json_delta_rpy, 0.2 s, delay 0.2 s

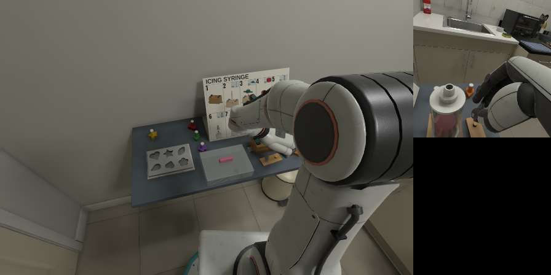R 517 -139 106, 33 -25 -91, -26 -95 17, 9, tips 22 51 176, 33 80 177, 9 83 178, -14 58 86, -31 57 78. Base. Head 2 50. Camera 19 159 719, 65 2 -76, 3 -100 0

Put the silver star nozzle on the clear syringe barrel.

{"arm": {"position": {"x": 6.1, "y": 10.9, "z": 40.6}, "rotation": {"roll": 0.0, "pitch": 0.0, "yaw": 3.5}, "grip": 0.00}}
